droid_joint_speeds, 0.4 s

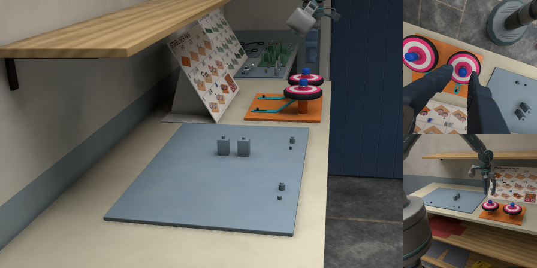R joints 64 41 99 2 39 -45, 289 -511 193, 2 0 -100, 34 94 1, 36. Torso joints 320. Base. Camera 818 1022 536, -10 -93 -34, -99 13 -5

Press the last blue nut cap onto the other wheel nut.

[0.00, -0.02, 0.01, 0.00, 0.02, 0.00, 0.61, 0.000, 0.000, 0.000, 0.000]
